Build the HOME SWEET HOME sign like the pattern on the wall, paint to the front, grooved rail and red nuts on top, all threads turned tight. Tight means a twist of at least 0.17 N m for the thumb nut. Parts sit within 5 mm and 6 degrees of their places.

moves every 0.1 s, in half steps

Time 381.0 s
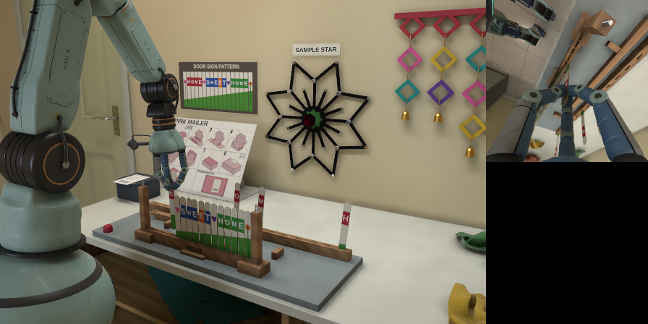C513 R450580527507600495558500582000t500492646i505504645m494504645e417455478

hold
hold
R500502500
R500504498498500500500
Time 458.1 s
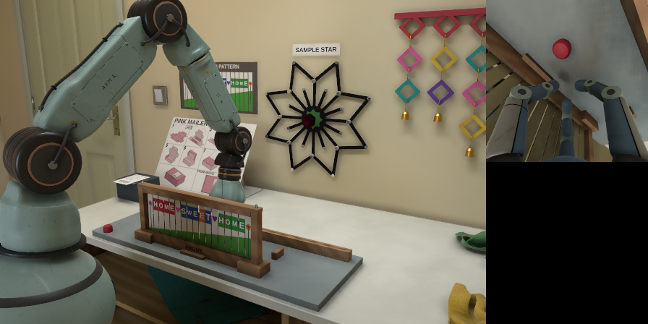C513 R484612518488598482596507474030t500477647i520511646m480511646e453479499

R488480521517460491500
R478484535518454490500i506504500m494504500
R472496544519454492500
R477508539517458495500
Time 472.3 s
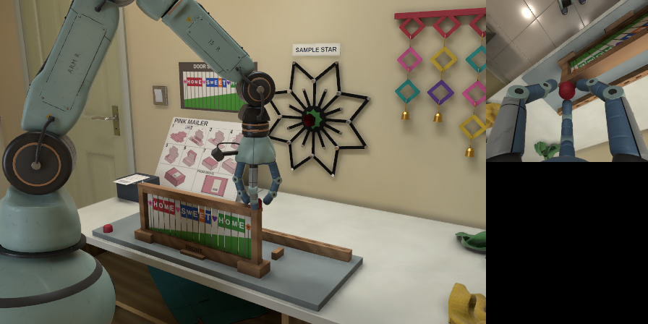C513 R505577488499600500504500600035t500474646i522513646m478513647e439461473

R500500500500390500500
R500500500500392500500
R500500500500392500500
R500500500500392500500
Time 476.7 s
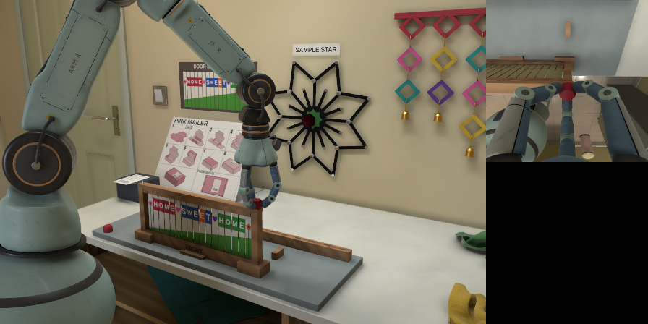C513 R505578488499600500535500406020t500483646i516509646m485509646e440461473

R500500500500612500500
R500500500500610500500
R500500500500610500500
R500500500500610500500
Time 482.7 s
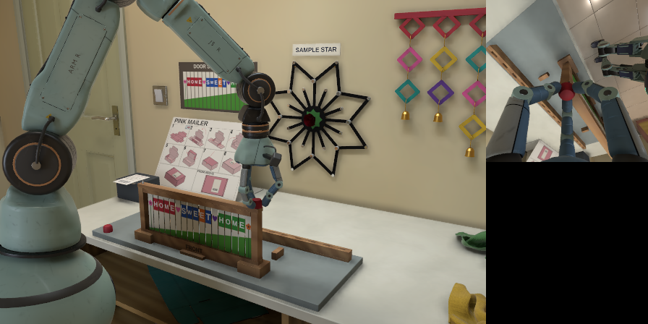C513 R505578488499600500400499507020t500481645i515509645m484509645e440461473

hold
R500498500500508500500
R500500500500546500500
R500502500500586500500
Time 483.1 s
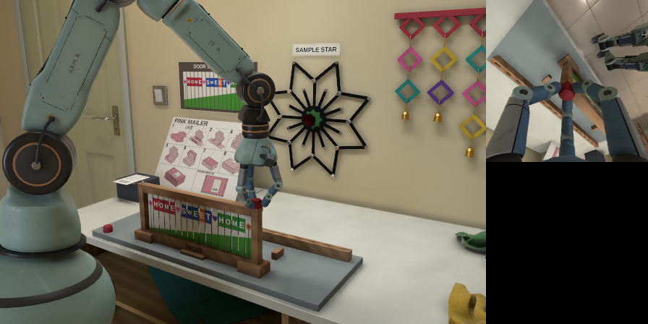C513 R505578488499600500405499530020t500481645i516509645m485509645e440461473

R500500500500604500500
R500500500500608500500
R500500500500610500500
R500500500500610500500
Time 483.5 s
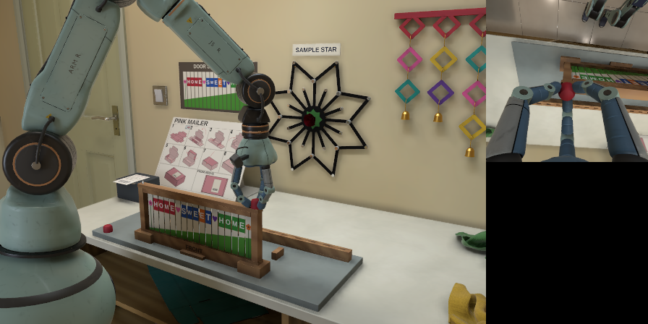C513 R505578488499600500456500590020t500481645i516509645m485510645e440461473

R500498500500610500500i479488487m520486486
R500498500500610500500
R500500500500610500500
R500500500500610500500
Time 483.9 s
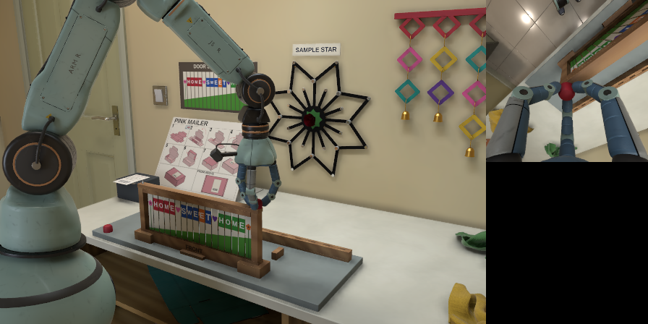C513 R505578488499600500535501594020t500481645i516508645m485509645e440461473

R500500500500610500500
R500498500500610500500
R498498500500610500500t500518491m519485487
R498500500502610500500
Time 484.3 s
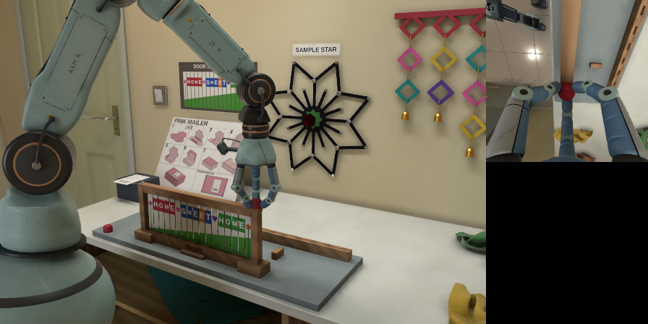C513 R505578488499600499592501539020t500481645i516508645m485509645e440461473

R500500500502610500500
R500500500500610500500
R500498500500610500500
R500498500500612500500
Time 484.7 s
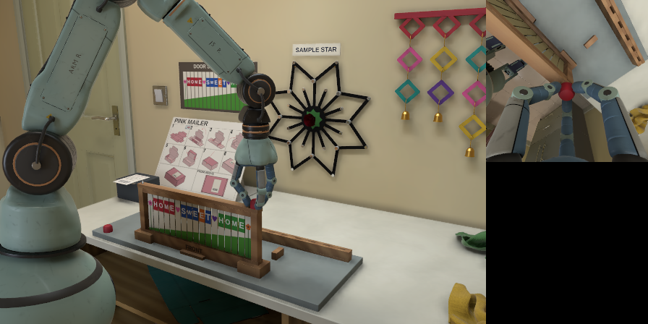C513 R505578488499600500591501459020t500481645i516508645m485509645e440461473

R500500500500610500500
R500500500500610500500
R500498500500610500500
R498498500500610500500
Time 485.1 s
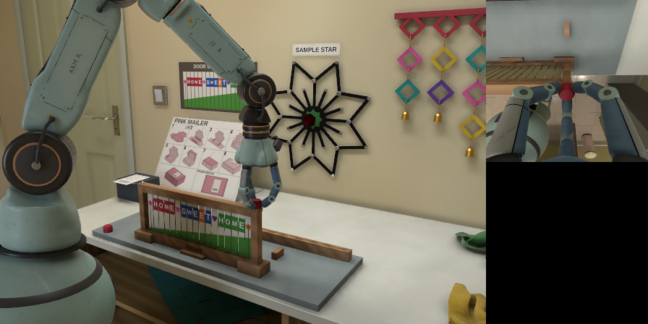C513 R505578488499600500542500409020t500481645i516508645m485509645e440461473

R500500500500610498500
R500500500500610498500
R500498500500608500500
R500498500500610500500
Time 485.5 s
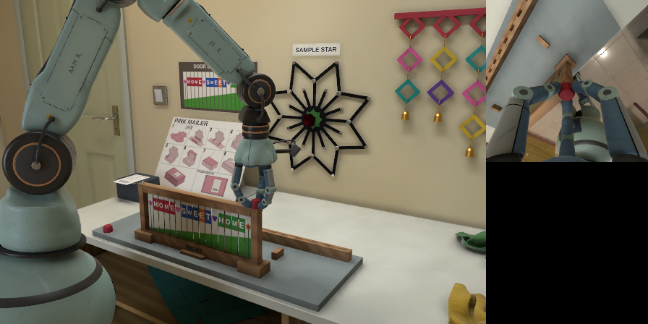C513 R505578488499600500463499407020t500481645i516508645m485509645e440461473

R500500500500612500500i479490488m518484487
R500500500500604500500
R500498500500564500500t500518490i477492487m516482487
R500500500500484500500
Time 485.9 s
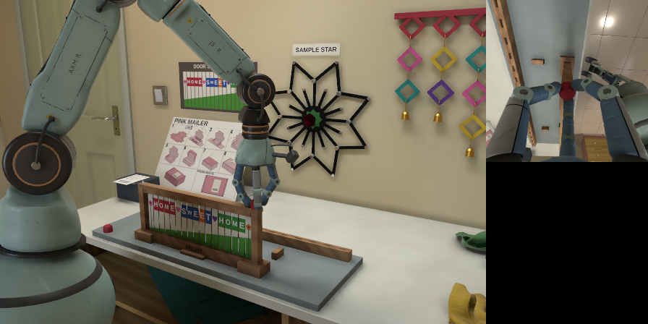C513 R504578489499600500414499450020t500482645i518506646m487511645e440461473

Ri475494486m515481487
hold
hold
hold
R500500500500510500500
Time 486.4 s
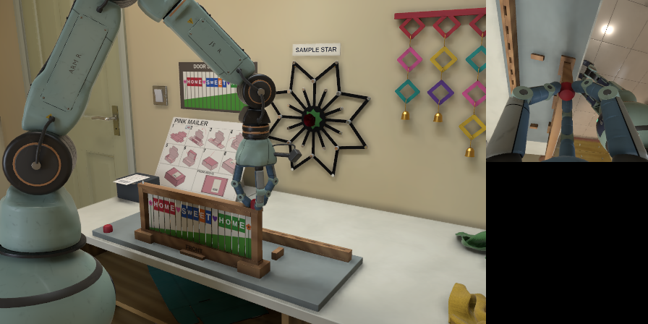C513 R505579488499600500422499438020t500481645i516507645m485509645e440461473

R500500500500520500500
R500498500500524500500
R500498500500524500500
Ri475494487m516482488
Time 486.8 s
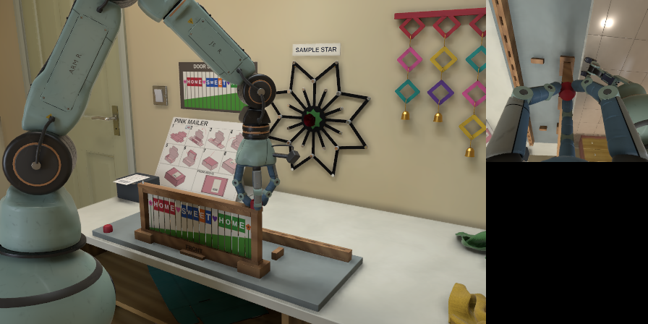C513 R505579488498600500413499451020t500482645i518506645m485509645e440461473

R500500500500506498500
hold
R500498500500502500500
hold
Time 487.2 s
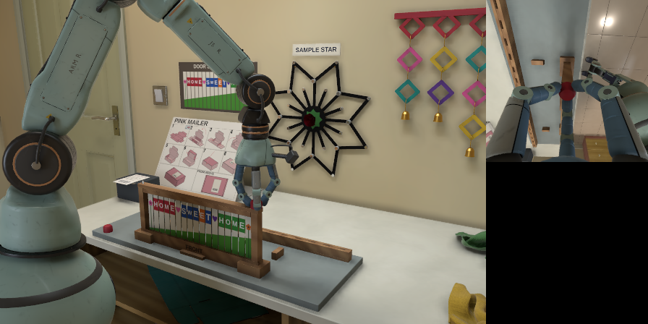C513 R505579488499600500412499452020t500482645i518507645m485509645e440461473

Ri474495487m515481488
Rt500513494i482493491m513489492
Rt500505498i493499498m504495498
Rt500499500i501500500m499500500
Rt500497500i502502500m497501500
Rt500495500i503503500m495501500
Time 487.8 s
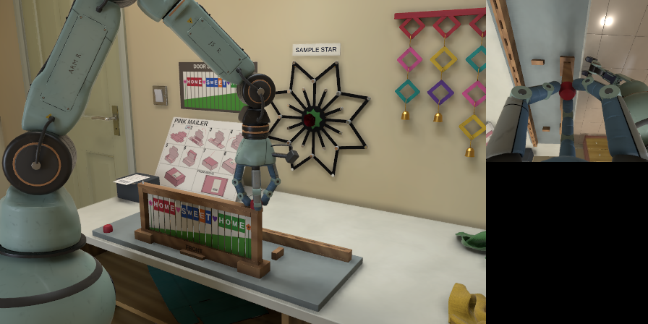C513 R505578489499600500412499453025t500479645i520507646m484511645e440461473

Rt500489500i508508500m489505500
Rt500491501m490505501
Ri505506500m493504501
R500498500
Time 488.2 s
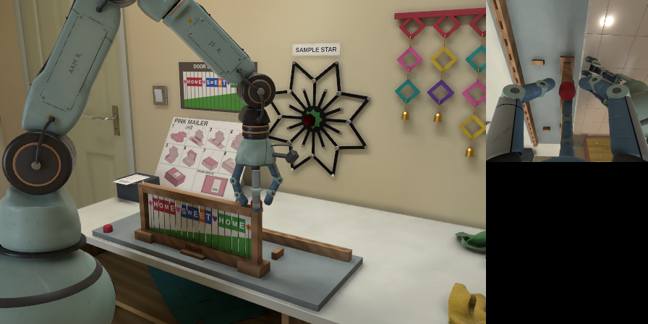C513 R505578488499600500412499453045t500470646i527515646m474515646e440461473

R500480500i500501501
R498462500500496500500
R487462507500472500500
R476474515500446500500
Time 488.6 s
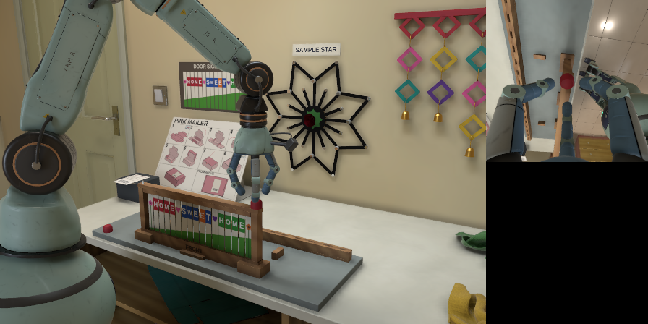C513 R503572489499600500419499441045t500469646i527515647m474516646e436459472

R464486525500432500500
R451492532500430500500
R445494533500430500500
R443496533500432500500
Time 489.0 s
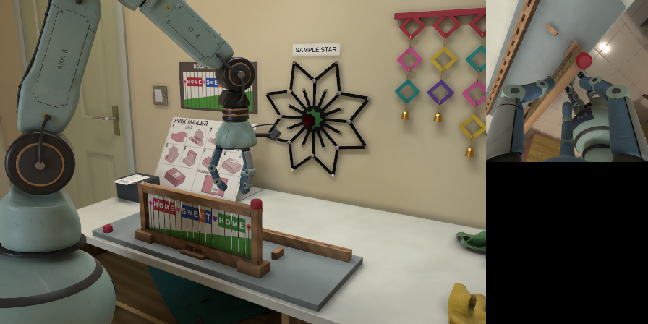C513 R492570496500600500460499408045t500469646i527515647m474516646e428457472

R444498535500432500500
R442500536500432502500
R442500536500432502500
R444500535500432502500
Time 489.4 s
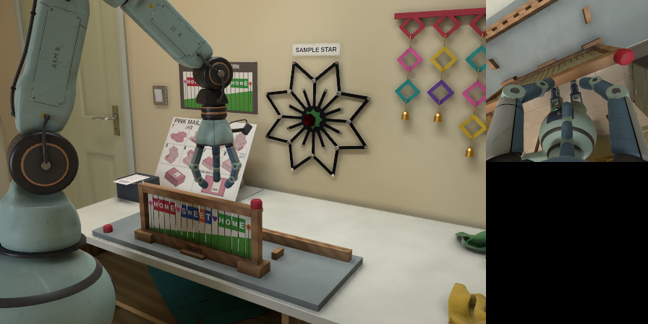C513 R480570504500600499510499401045t500469646i527515647m474516646e421455471

R444500535500432500500
R444500535502432500500
R442500536502432502500
R442500536500432502500
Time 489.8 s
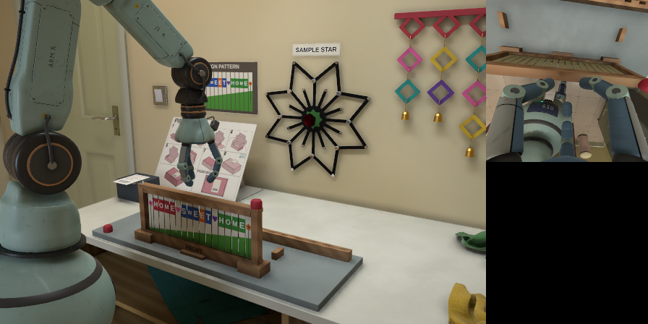C513 R467570511500600500558500419045t500469646i527515647m474516646e415453469

R442500536500432502500
R444500535500432502500
R444500535500432500500
R444502535500432500500
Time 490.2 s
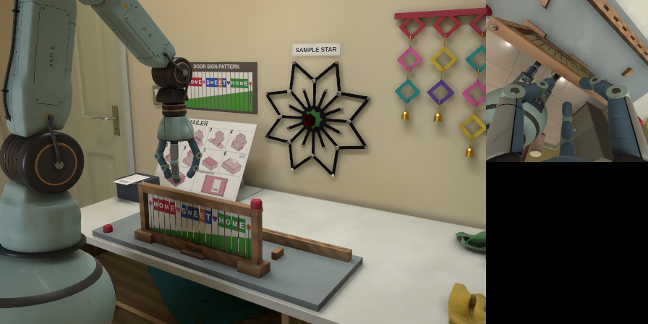C513 R455570519501600499591499458045t500469646i527515647m474516646e412453468

R442502536500432502500
R442500536500432502500
R444500535500432502500
R444500535500432502500
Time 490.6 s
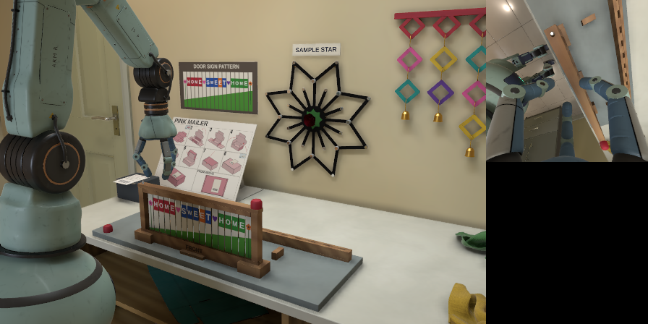C513 R443570526500600499600500508045t500469646i527515647m474516646e411453467

R442500536500432502500
R442500536500432502500
R442500536500432502500
R443500533500432502500
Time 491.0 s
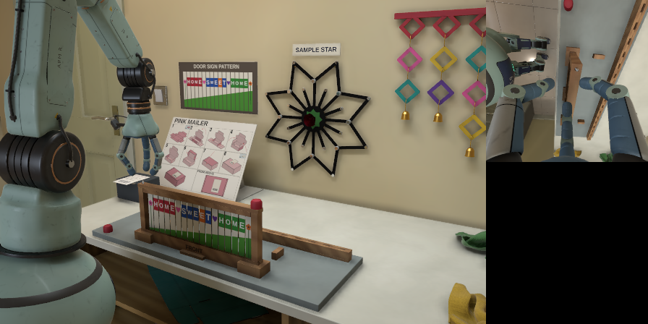C513 R430570534501600499582500557045t500469646i527515647m474516646e411453470

R443500533500432502500
R444500535500432502500
R442500536500432500500
R442502536500432500500
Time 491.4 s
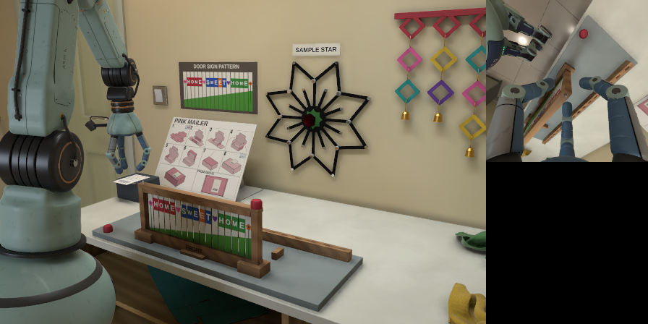C513 R418570541501600499544501590045t500469646i527515647m474516646e411454474

R444502535500432502500
R444506535500432502500
R445516533500432502500
R447524533500432502500
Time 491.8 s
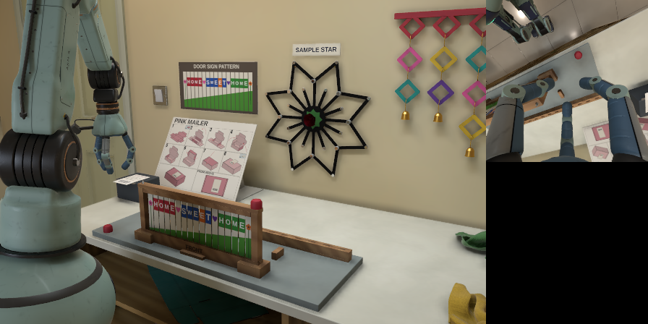C513 R406572549501600499494501600045t500469646i527515647m474516646e410455481

R455536529500432502500
R462548524500432502500
R473558517500430502500
R484562511502430502500
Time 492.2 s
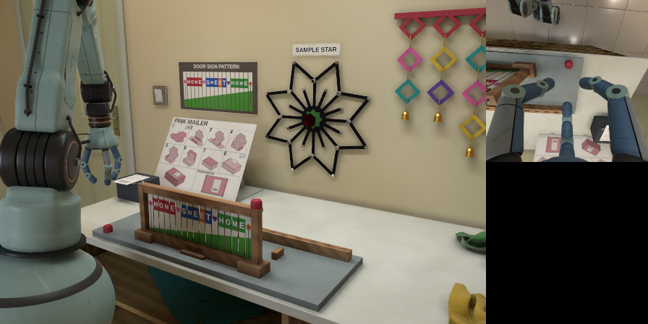C513 R398583554500600499445501583045t500469646i527515647m474516646e408459493

R493564505502432500500
R496564501500432500500
R498564500500430500500
R500562500502432500500
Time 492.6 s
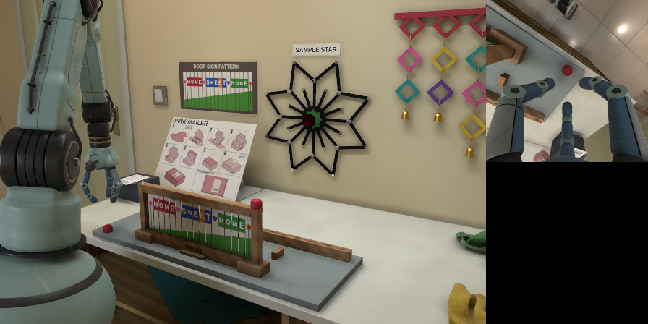C513 R397597554501600499411501545045t500469646i527515647m474516646e407464503

R500558500502442502500
R500550500500456502500
R502540500500476500500
R500534500
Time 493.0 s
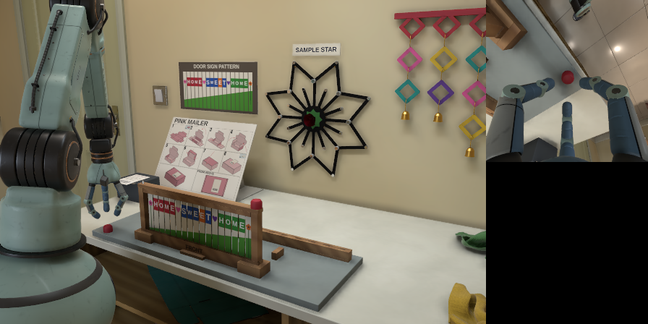C513 R398608554500600499402500520045t500469646i527515647m474516646e406470512

R500528498
R500522498
R500512500
R500506500
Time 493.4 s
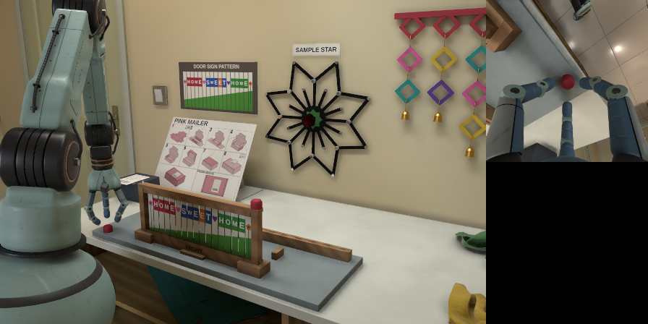C513 R398612554500600499402500520045t500469646i527515647m474516646e406472515

hold
R500502500
hold
hold
R499510496t500504500i495497499m503498500
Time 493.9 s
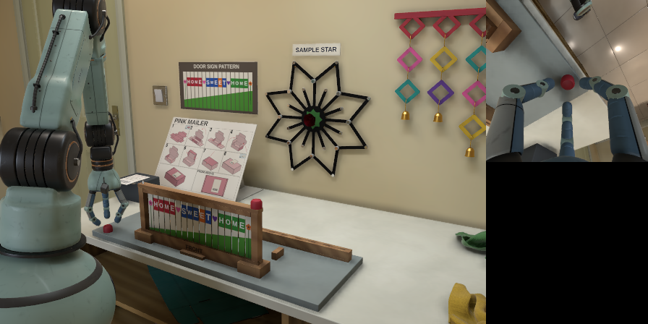C513 R398612554500600500402500520045t500470646i527515647m474516646e406473516

R499520494500498500500
R499522496t500504500m503498500
R500520498t500504500i496498500m503498500
R500514500t500504500i496498500m503498500
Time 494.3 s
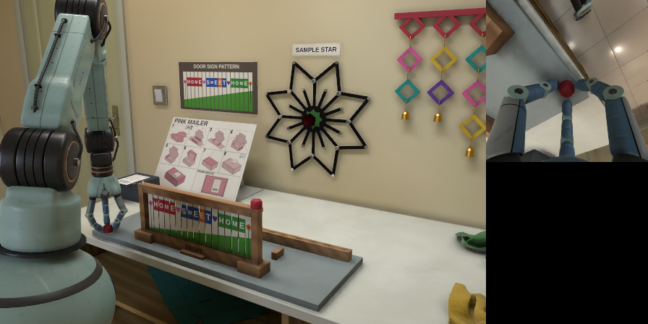C513 R397616553500600499402500519036t500474646i522512646m477514646e406475519

R500508500t500504500m503498500
R500504500t500504500i496498500m503498500
Rt500504500i496498500m503498500
Rt500504500m504498500
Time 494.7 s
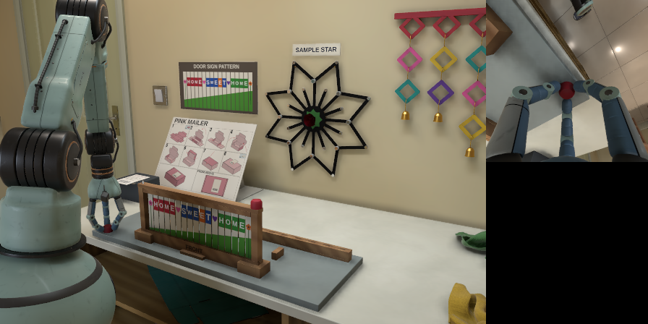C513 R397618553500600499402500519026t500480646i517510646m481511646e406476519

Rt500504500i496498500m504498500
Rt500501500i499500500m501500500
R500498500500498500500t500503499i495497498m504497498
R500482500500480500500t500505497i493496496m506496496
R500462500500462500500
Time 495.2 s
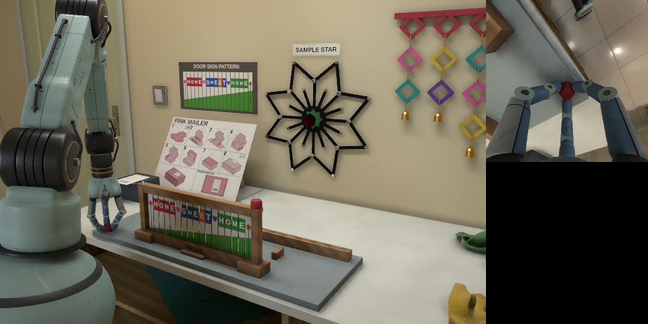C513 R397616553500600499401500513023t500481646i516509646m482510646e406475518

R500434500500456500500t500506498i493496497m507496497
R502412502500454500500
R502400502500454500500
R502396502500454500500
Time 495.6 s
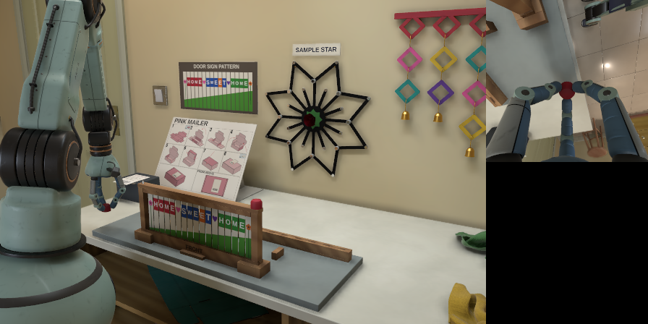C513 R398599553500600500402500480022t500482646i516509646m482510646e407465505

R506394499500454500500
R517398493500454500500
R540410484500454500500
R563430476500454498500
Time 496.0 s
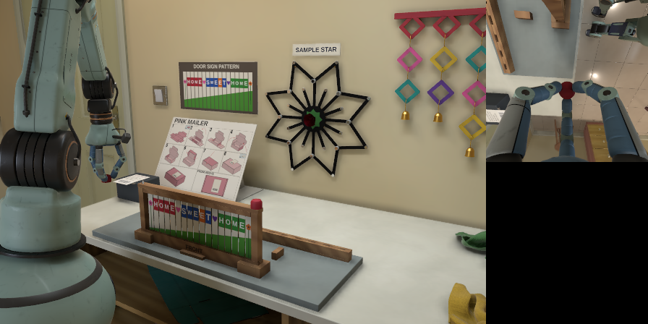C513 R402577552500600500415500448022t500482647i516509646m482510646e409457487

R581458468500454498500
R591482464498454498500
R585498465498454498500
R572506470500456498500
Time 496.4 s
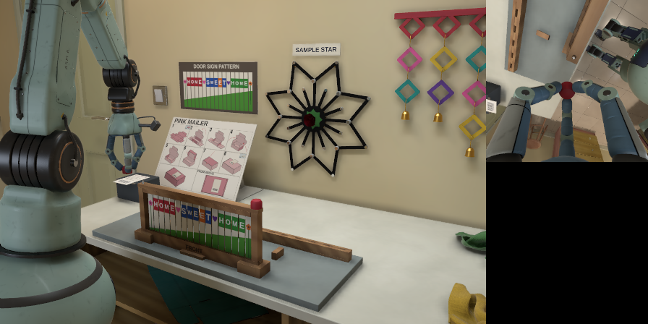C513 R420571544499600500437499422022t500482647i516509646m482510646e412454477

R555512477500468498500
R538514485500484498500
R519512492500494498500
R506508499
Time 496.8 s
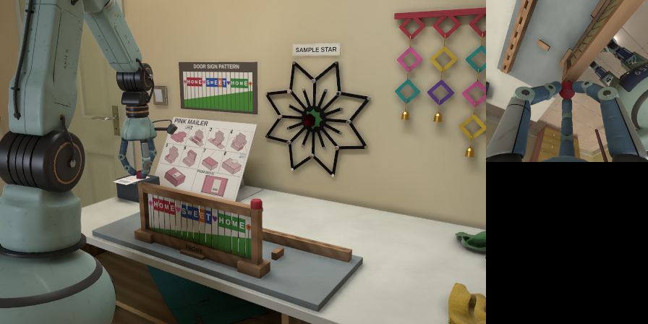C513 R428574541500600500450500413022t500482647i516509646m482510646e413454477

hold
R500502500
R500502500
hold
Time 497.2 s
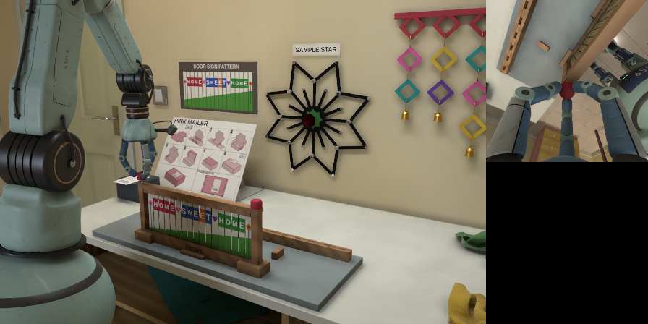C513 R428574541500600500450500413022t500482647i516509646m482510646e413455477

hold
R500500500
R502504498
R503508495
R504508497
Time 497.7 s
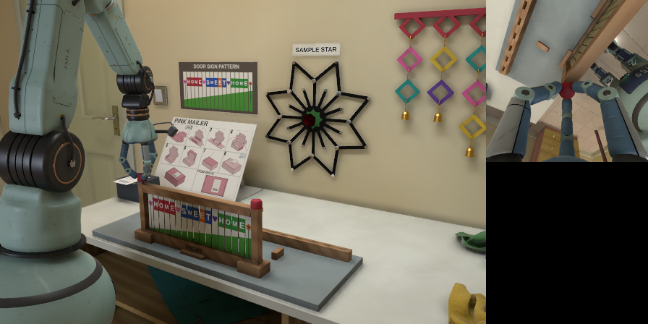C513 R429575540500600500450500413022t500482647i516509646m482510646e414455478

R502508500
R500510500
R500510500
Rt500505498i494497498m506498499
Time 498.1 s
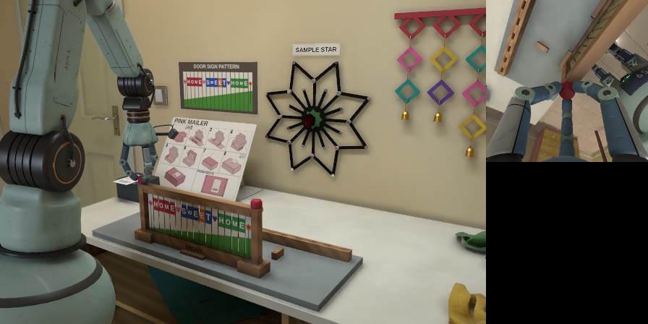C513 R429577540500600500450500413022t500482646i516509646m482510646e414455479

R500498500i493496497m506497498
hold
hold
hold
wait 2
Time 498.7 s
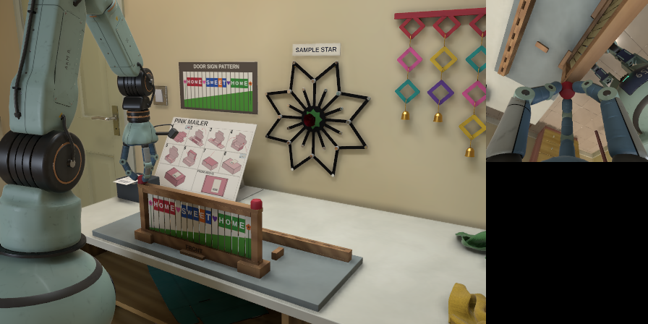C513 R429576540500600500450500413022t500482646i516509646m482511646e414455479

R500502498500544500500
R500504498500590502500
R500502498500608502500
R500502500500608500500
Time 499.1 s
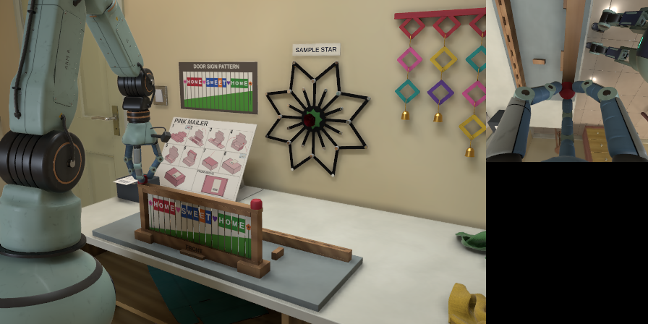C513 R429576540500600500409500459022t500482646i516509646m482511646e414455479

R498502500498610500500
R500502500498610500500
R500502500500610500500
R500502500500608500500
